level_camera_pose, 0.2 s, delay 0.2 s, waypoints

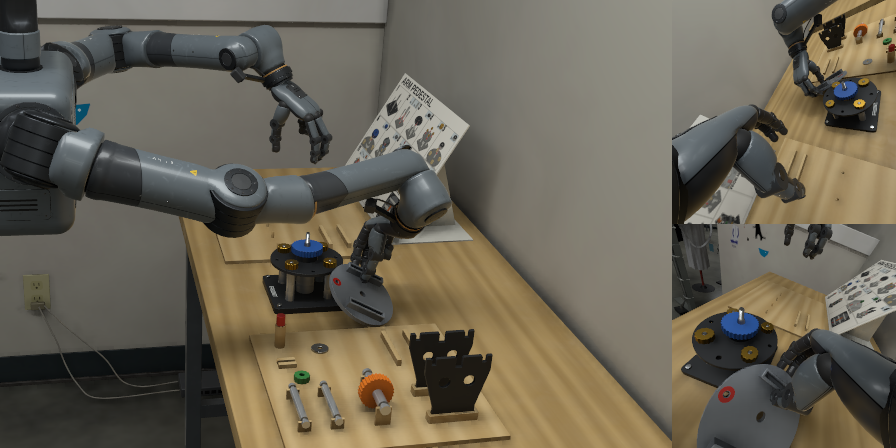R 100 790 1668, -30 95 -7, -18 1 98, 29, tips 16 23 123, 26 69 125, 6 69 125, -13 40 60. L -38 649 1909, -1 100 0, -90 -1 44, 75, tips 17 -1 123, 28 -92 125, 6 -92 124, -13 -40 67. Base. Camera 1723, 2 39 92, 100 -6 0
R525697667470595493482501598029t500500500i500500500m500500500r500500500 L490662727499600500410499544075t500500500i500500500m500500500r500500500 B500500500

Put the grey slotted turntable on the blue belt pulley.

R525696667470595493482501598014t501514496i499492498m500492498r500501497 L490662727500600500410500544076
